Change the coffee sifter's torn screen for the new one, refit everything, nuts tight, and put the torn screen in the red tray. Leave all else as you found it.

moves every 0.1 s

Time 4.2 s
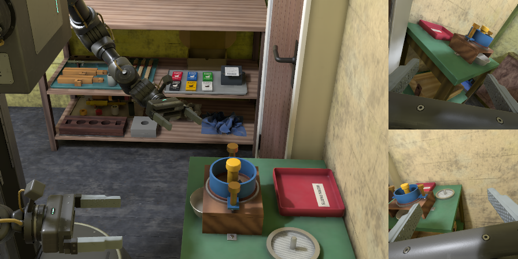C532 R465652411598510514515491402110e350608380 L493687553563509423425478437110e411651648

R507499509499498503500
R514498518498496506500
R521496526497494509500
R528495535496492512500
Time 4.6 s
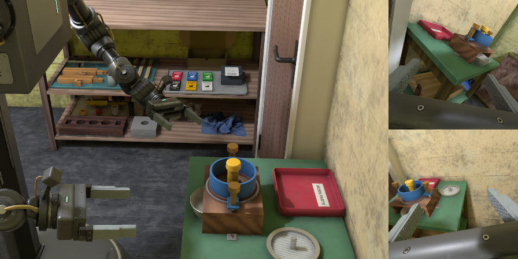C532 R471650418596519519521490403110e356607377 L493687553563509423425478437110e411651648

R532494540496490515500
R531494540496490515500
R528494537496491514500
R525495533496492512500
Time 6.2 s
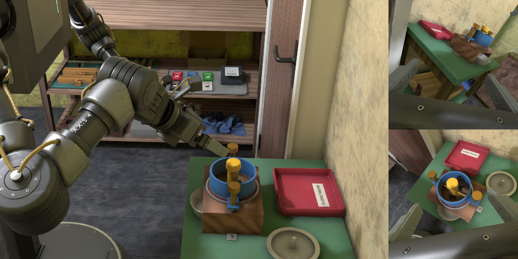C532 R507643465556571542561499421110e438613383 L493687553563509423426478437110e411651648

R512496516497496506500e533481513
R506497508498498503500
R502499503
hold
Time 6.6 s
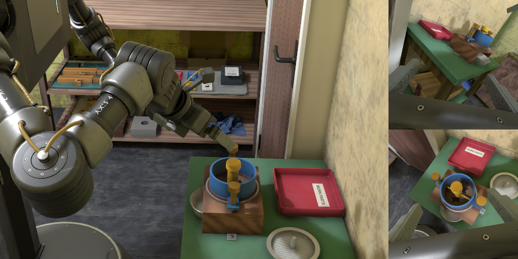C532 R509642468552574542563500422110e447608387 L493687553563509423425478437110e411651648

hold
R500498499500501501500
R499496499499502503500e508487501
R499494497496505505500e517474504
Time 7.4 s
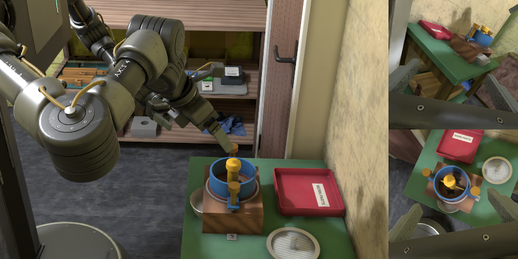C532 R510641465545586526550500413110e458595391 L493687553563509423425478437110e411651648

R511515490492513514480e526470521
R513519490493514515500e524474522
R512521490493514515460e523478524
R512521491494513515461e522480525
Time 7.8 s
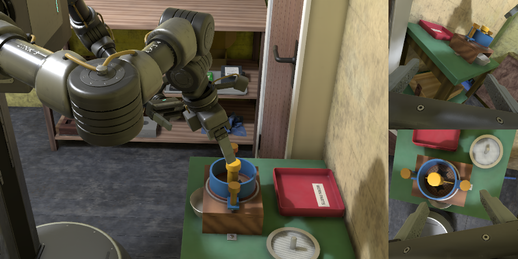C532 R514647462532594513535501406086e467585399 L493687553563509423425478437110e411650648

R511520492495513515460e520486525
R512519492496513516468e520489527
R511518493496514516500e519491529
R510517493497512514500e518491526
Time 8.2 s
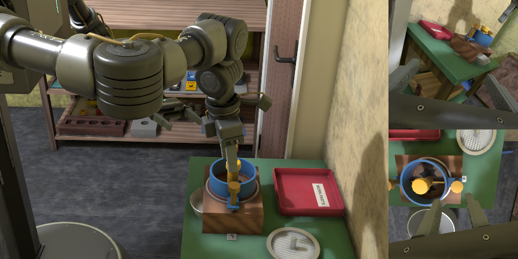C532 R518656459511599502517500401039e474580409 L493687553563509423425478437110e411651648

R508515495498511512500e513492524
R506510496499507508500e511493517
R504506498499508506500e507493513 Le500499499
R502504498500520503500e504487507
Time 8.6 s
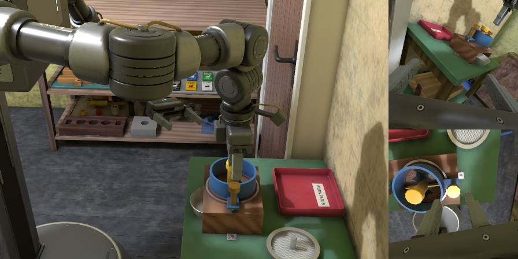C532 R521659457500600500505500400039e478577417 L493687553563509423425478437110e411650648

R501502499500537501500e502482507
R501499500500552499500e501475505
R499499500500559500500e501476506
R499499500500563500500e500484503
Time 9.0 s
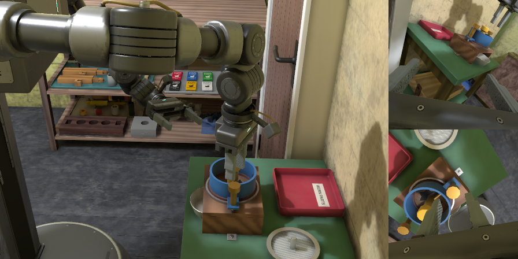C532 R521660457500600500443500418039e479569419 L493687553563509423425478437110e411650648

R500499500500564500500e500492502
R500500500500564500500
R501500500500564500500e500500500
R500500499500564500500e500500500
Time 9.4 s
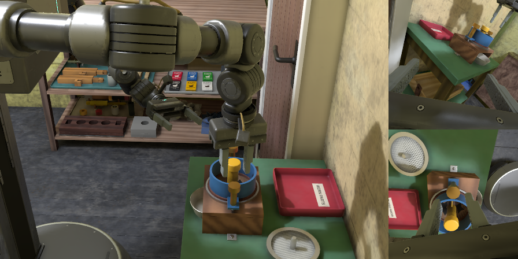C532 R521660457500600500401500487039e479568419 L493687553563509423425478437110e411651648

R500500500500564500500e500495501
R499500500500564500500
R500500500500564500500e500501500
R500500500500565500500e500501500
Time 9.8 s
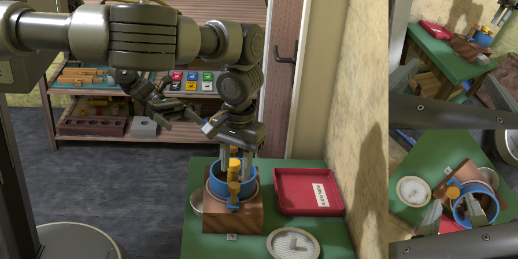C532 R521660457500600500423500564039e479568419 L493687553563509423425478437110e411651648

R500500500500564500500e500500500
R499499500500563500500e500500500
R499500500500562500500
R500500500500555500500e500504499
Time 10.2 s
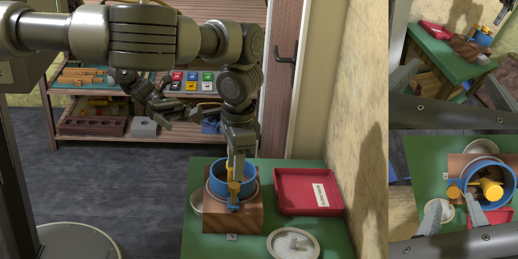C532 R521659457500600500493500600039e479568419 L493687553563509423425478437110e411651648

R500500500500545500500
R500500500500526500500
R500500500500512500500
hold
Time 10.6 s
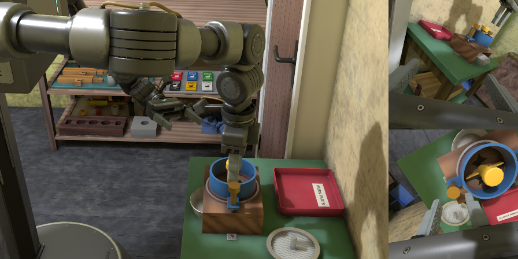C532 R521660457500600500525500597039e479570419 L493687553563509423425478437110e411651648

hold
hold
R500504500
R500509500
R499517500
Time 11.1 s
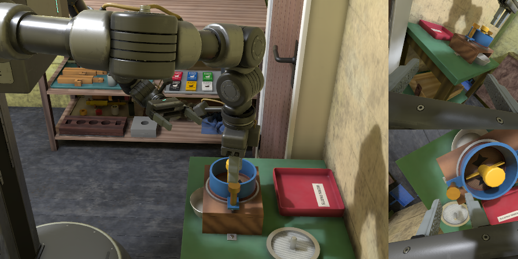C532 R521662457500600500525500597039e479571419 L493687553563509423425478437110e411651648

R500522500
R500523500
R500519500
R499514500
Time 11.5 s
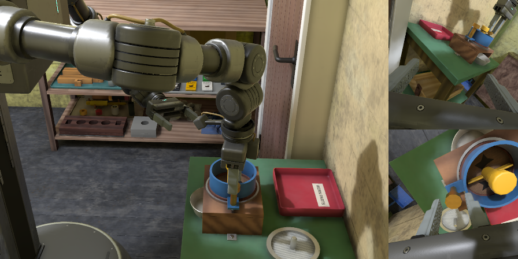C532 R521669457500600500525500597039e479576420 L493687553563509423425478437110e411651648

R500509500
R500505500
R500502500
hold
R500500500500500500460
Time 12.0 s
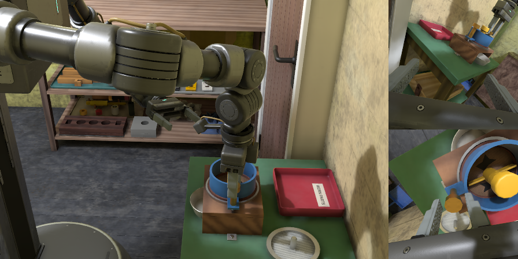C532 R521671457500600500525500597039e480578420 L493687553563509423425478437110e411651648

hold
hold
hold
hold
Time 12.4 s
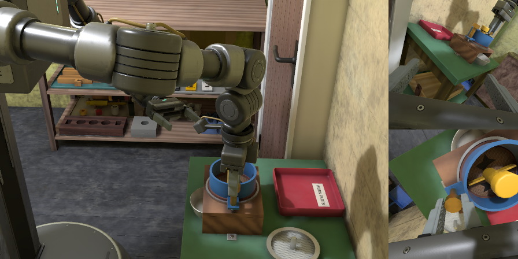C532 R521671457500600500525500597026e480578420 L493687553563509423425478437110e411651648

hold
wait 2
R500500500500481500500e501494502
R500500500500462500500
R500500500500445500500
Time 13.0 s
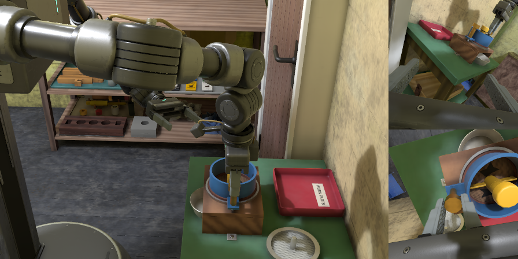C532 R521671457500600500496500600026e480576420 L493687553563509423425478437110e411651648

R500500500500439500500e502485506
R500500500500435500500
R500500500500436500500
R500500500500436500500
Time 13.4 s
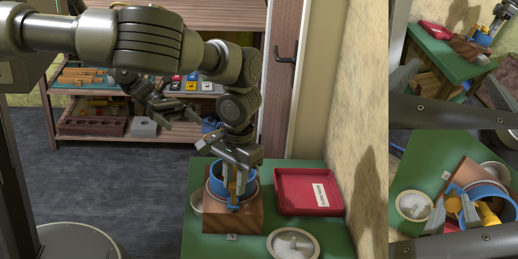C532 R521671457500600500424500565026e480571422 L493687553563509423425478437110e411651648

R500500500500435500500
R500500500500435500500e501493504
R500500500500436500500e500499500
R500500500500436500500
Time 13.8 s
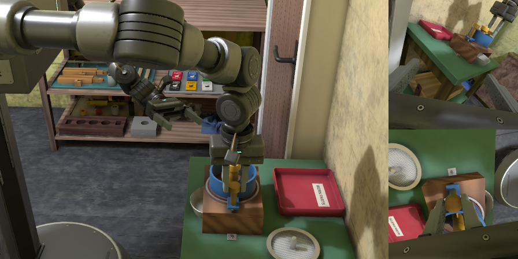C532 R521671457500600500400500498026e481569424 L493687553563509423425478437110e411651648

R500500500500436500500e500501500
R500500500500435500500
R500500500500435500500e500501500
R500500500500436500500e500502499
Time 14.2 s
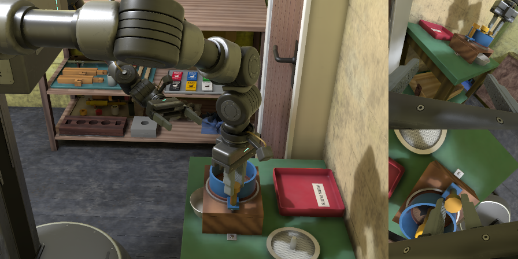C532 R521671457500600500434500425026e481568424 L493687553563509423425478437110e411651648

R500500500500435500500
R500500500500435500500e500503499
R500500500500435500500
R500500500500436500500e500501500
